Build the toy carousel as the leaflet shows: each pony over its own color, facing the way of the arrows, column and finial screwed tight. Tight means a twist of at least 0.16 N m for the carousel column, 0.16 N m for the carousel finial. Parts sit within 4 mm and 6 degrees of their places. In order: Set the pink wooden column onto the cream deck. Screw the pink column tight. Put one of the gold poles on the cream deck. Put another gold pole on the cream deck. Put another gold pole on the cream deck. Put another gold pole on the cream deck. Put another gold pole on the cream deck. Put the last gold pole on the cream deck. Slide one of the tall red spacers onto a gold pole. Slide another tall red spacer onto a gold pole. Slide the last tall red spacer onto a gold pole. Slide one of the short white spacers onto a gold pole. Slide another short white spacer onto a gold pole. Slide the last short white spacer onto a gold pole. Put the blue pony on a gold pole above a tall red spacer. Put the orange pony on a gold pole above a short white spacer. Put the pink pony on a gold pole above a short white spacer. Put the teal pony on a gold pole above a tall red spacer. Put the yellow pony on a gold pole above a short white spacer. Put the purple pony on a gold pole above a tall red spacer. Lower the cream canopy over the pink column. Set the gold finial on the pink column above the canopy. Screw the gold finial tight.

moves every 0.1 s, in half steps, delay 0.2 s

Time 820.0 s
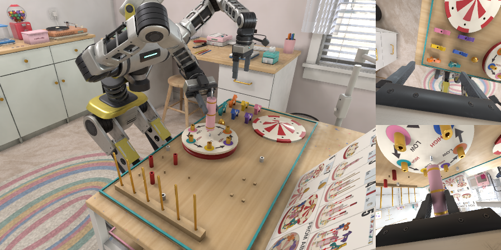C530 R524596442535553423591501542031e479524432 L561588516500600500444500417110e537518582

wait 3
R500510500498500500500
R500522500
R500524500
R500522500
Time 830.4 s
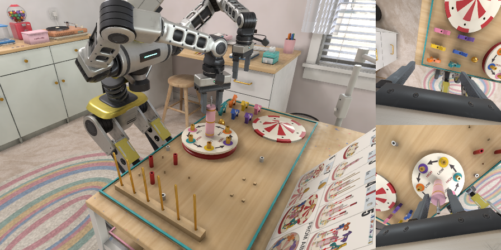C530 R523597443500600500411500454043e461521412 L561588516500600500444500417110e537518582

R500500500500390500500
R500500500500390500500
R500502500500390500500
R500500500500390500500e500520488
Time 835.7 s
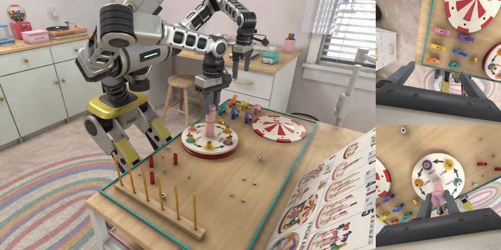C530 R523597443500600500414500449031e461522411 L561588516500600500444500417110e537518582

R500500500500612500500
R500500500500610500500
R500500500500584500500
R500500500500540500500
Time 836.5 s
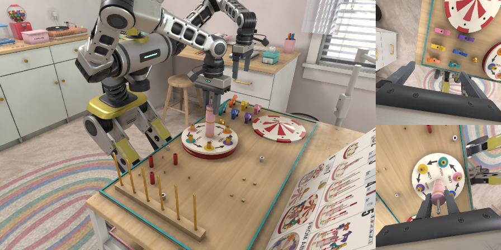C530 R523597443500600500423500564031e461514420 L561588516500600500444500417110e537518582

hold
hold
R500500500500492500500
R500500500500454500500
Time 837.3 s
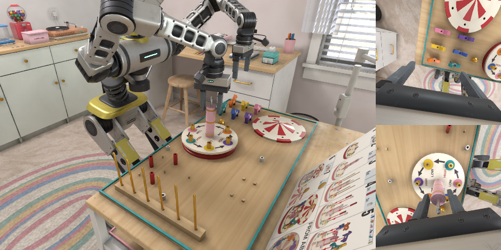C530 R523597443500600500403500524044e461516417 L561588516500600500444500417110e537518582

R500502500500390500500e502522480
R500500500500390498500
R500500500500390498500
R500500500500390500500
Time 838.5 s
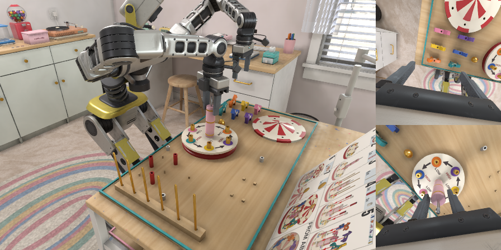C530 R523597443500600500563500422044e462533405 L561588516500600500444500417110e537518582

R500500500500390500500
R500502500500390500500
R500500500500390500500
R500500500500390500500e503514496
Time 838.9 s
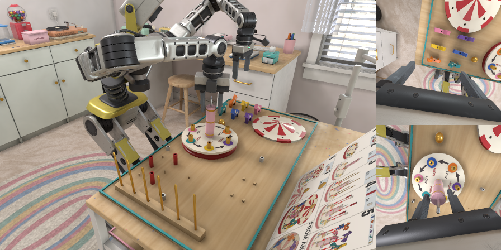C530 R523597443500600500600500494044e463537403 L561588516500600500444500417110e537518582

R500500500500390500500
R500500500500390500500
R500502500500390500500
R500500500500390500500e502510498
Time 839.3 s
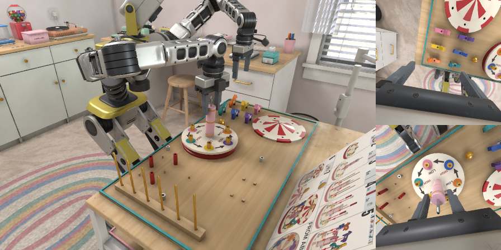C530 R523597443500600500572500570044e463541402 L561588516500600500444500417110e537518582

R500500500498390500500
R500500500498390500500
R500500500500398500500
R500500500500436500500
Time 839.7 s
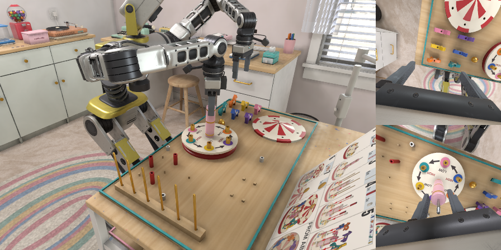C530 R523597443500600500497500600044e464544402 L561588516500600500444500417110e537518582

R500500500500476500500
hold
R500500500500500500481
hold
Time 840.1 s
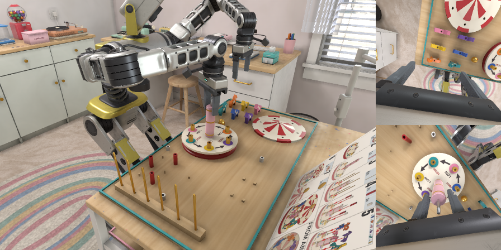C530 R523597443500600500458500591044e464546401 L561588516500600500444500417110e537518582

hold
hold
R500500500500508500500
R500500500500548500492e498488502
R500500500500588500500
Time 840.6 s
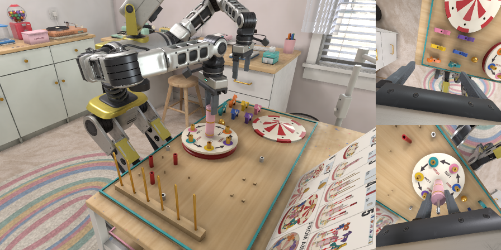C530 R523597443500600500458500591031e465546401 L561588516500600500444500417110e537518582

R500500500500606500500
R500500500500610500500
R500500500500610500500e497484504
R500500500502610500500
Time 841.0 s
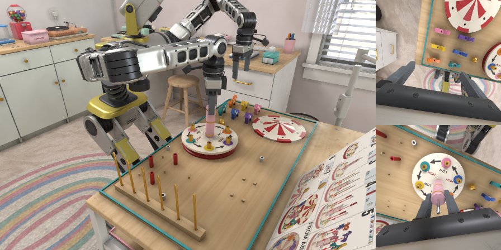C530 R523597443500600500512500599031e464544402 L561588516500600500444500417110e537518582

R500500500502610500500
R500500500500612500500e497480506
R500500500500612500500
R500500500500610500500
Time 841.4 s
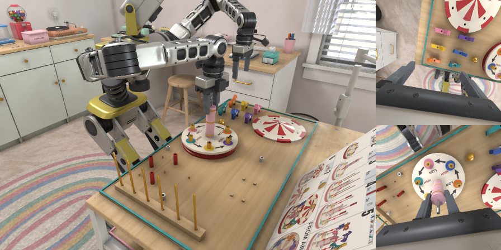C530 R523597443500600500581500558031e464541402 L561588516500600500444500417110e537518582

R500500500500610500500
R500500500500610500500e495480505
R500500500500610498500
R500500500500610498500
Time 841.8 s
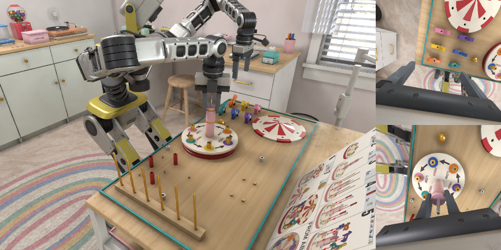C530 R523597443500600500598500479031e463537403 L561588516500600500444500417110e537518582

R500500500500610500500e496478509
R500500500500610500500
R500500500500610500500
R500500500500610500500
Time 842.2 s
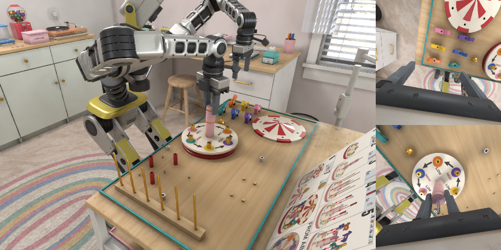C530 R523597443500600500550500414031e462533405 L561588516500600500444500417110e537518582

R500500500500612500500e497472514
R500500500500610500500
R500500500500610500500
R500500500500610500500
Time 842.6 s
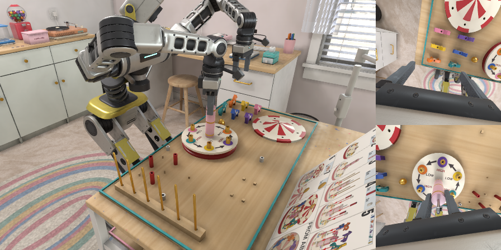C530 R523597443500600500469500405031e462528408 L561587516500600500444500417110e537518582

R500500500500610500500
R500500500500610500500e497470524
R500500500500610500500
R500500500500612500500
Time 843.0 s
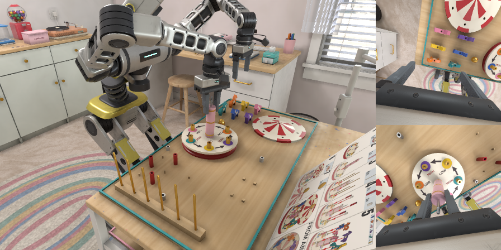C530 R523597443500600500409500458031e461523411 L561588516500600500444500417110e537518582

R500500500500612500500
R500500500500602500500
R500500500500564500500
hold
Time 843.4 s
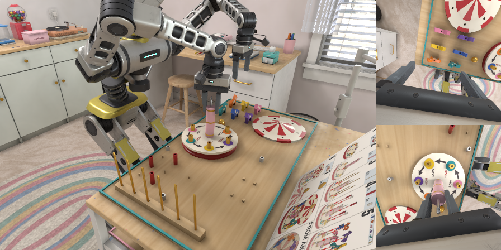C530 R523597443500600500408500540031e461516416 L561588516500600500444500417110e537518582

hold
hold
R500500500500500500512
hold
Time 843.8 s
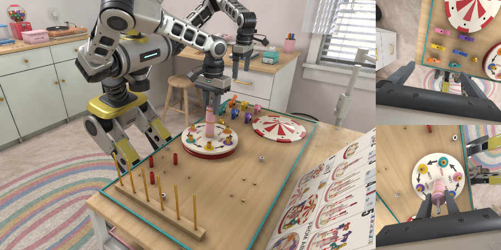C530 R523597443500600500423500564031e461514419 L561588516500600500444500417110e537518582

hold
hold
R500500500500474500500
R500500500500430500500
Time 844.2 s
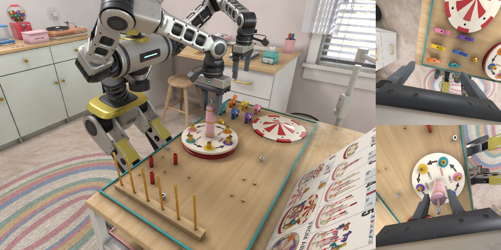C530 R523597443500600500423500564043e461515419 L561588516500600500444500417110e537518582

R500500500500400500500
R500500500500392500500
R500500500500390500500e500522480
R500500500500390500500
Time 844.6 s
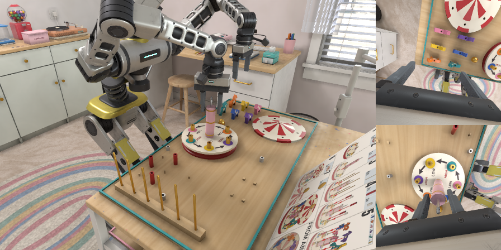C530 R523597443500600500401500514043e461518415 L561588516500600500444500417110e537518582

R500500500500390500500
R500502500500390500500
R500500500500390498500
R500500500500390498500
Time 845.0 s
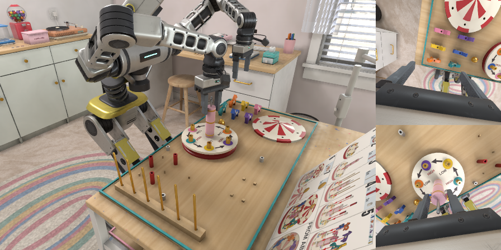C530 R523597443500600500423500436043e462524410 L561588516500600500444500417110e537518582

R500500500500390500500e502518490
R500500500500390500500
R502500500500390500500
R500502500500390500500
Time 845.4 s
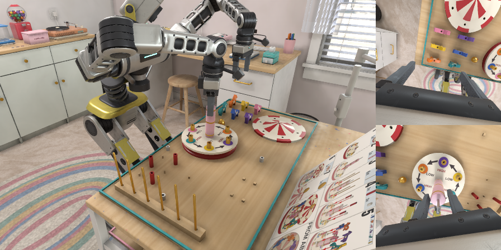C530 R523597443500600500495500400043e462529407 L561588516500600500444500417110e537518582

R500500500500390498500
R500500500500390500500e502516492
R500500500498390500500
R500500502500390500500
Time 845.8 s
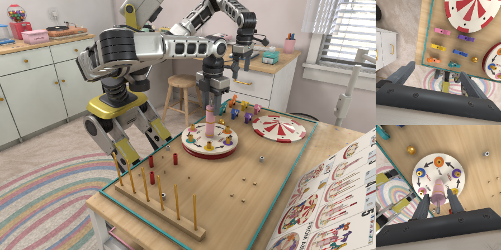C530 R523597443501600501571500429043e462534404 L561588516500600500444500417110e537518582

R500500500500390500500
R500500500500390500500
R500500500500390500500e501512496
R500502500500390500500
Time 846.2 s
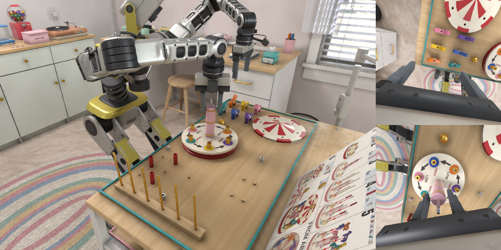C530 R523597443500600500600500504043e463538403 L561588516500600500444500417110e537518582

R500500500500390500500
R500500500500390500500
R500500500500390500500e502510498
R500500500498390500500
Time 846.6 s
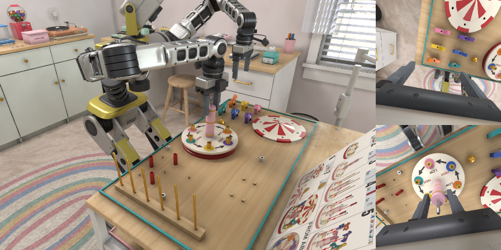C530 R523597443500600501564500577043e464542402 L561588516500600500444500417110e537518582

R500500500498390500500
R500500500500390500500
R500500500500414500500
R500500500500458500500
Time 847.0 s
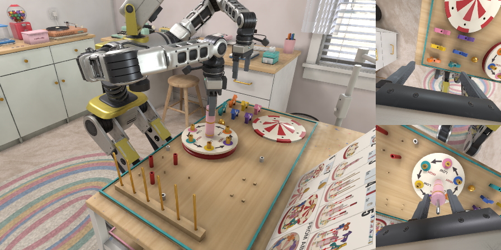C530 R523597443500600500486500599043e464545402 L561588516500600500444500417110e537518582

R500500500
hold
R500500500500502500482
hold
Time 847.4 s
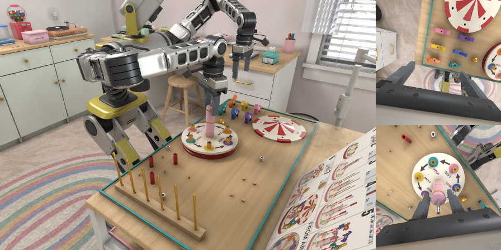C530 R523597443500600500458500591043e465547401 L561588516500600500444500417110e537518582

R500500500500500500500
hold
R500500500500524500500
R500500500500568500492e498488502
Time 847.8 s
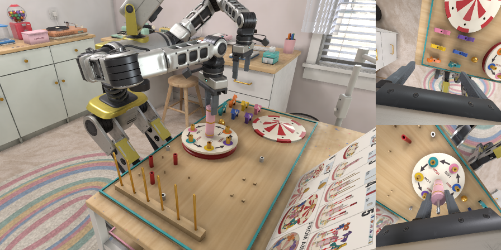C530 R523597443500600500459500591031e465547401 L561588516500600500444500417110e537518582

R500500500500600500500
R500500500500610500500
R500500500500610500500e497484504
R500500500500610500500
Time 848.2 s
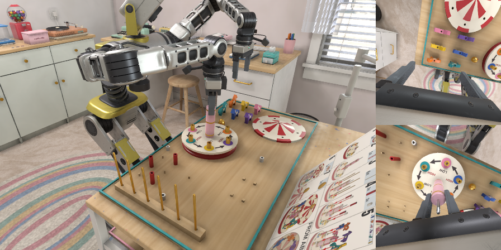C530 R523597443500600500512500599031e464545401 L561588516500600500444500417110e537518582

R500500500502610500500
R500500500502610500500e495482503
R500500500500612500500
R500500500500612500500
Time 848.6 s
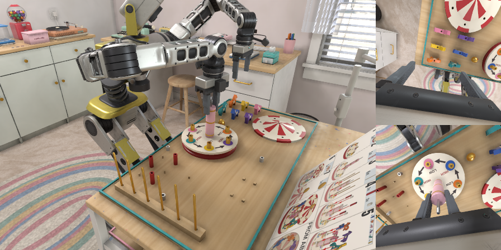C530 R523597443500600500581500558031e464542402 L561588516500600500444500417110e537518582

R500500500500610500500
R500500500500610500500
R500500500500610500500e493478505
R500500500500610500500
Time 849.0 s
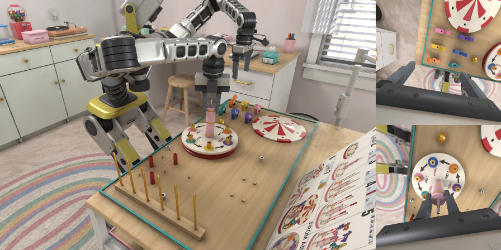C530 R523597443500600500598500479031e463538403 L561588516500600500444500417110e537518582

R500500500500610500500
R500500500500610500500
R500500500500610500500e496474511
R500500500500610500500
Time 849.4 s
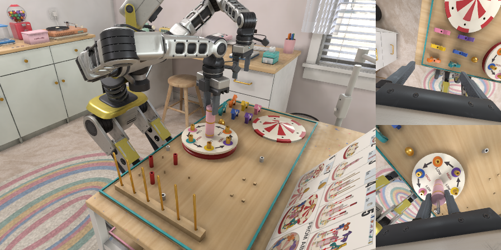C530 R523597443500600500550500413031e463534405 L561588516500600500444500417110e537518582

R500500500500610500500
R500500500500610500500
R500500500500610500500
R500500500500612500500e497472516
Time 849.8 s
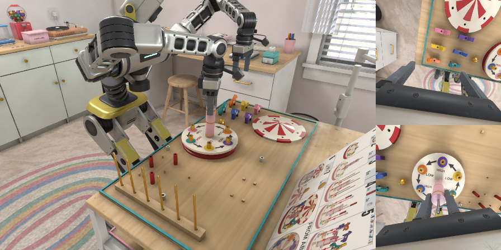C530 R523597443500600500470500405031e462529407 L561588516500600500444500417110e537518582

R500500500500612500500
R500500500500610500500
R500500500500610500500
R500500500500610500500
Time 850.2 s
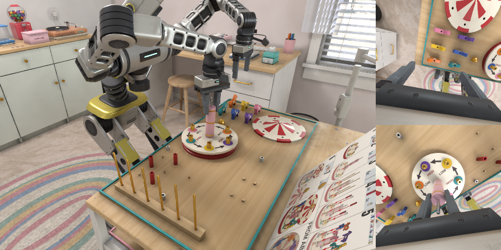C530 R523597443500600500409500459031e462524410 L561588516500600500444500417110e537518582

R500500500500610500500e499470528
R500500500500610500500
R500500500500586500500
R500500500500542500500
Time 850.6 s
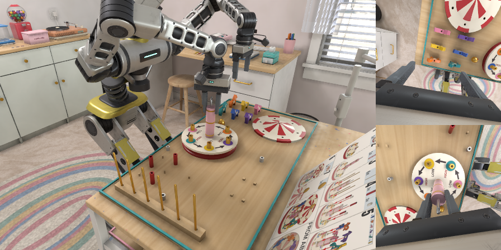C530 R523597443500600500408500539031e461518415 L561588516500600500444500417110e537518582

hold
hold
R500500500500498500512
hold
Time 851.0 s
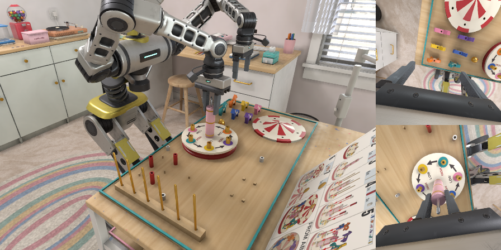C530 R523597443500600500423500564031e461515418 L561588516500600500444500417110e537518582

hold
hold
R500500500500492500500
R500500500500454500500
